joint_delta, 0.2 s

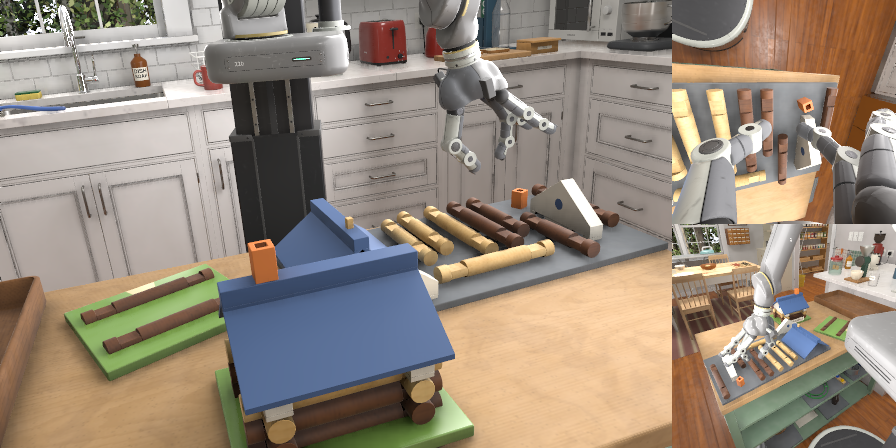R joints -39 37 12 119 19 21 -89, 338 419 129, -9 26 -96, -30 91 28, 33, tips 0 -29 176, 30 117 164, 0 27 178, -30 118 162. Torso joints 866. Base. Camera 1346 147 410, -93 -1 -36, 2 100 -7

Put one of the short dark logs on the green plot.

R497551519487516448508501i500504496m500501500r500506494 B500500500
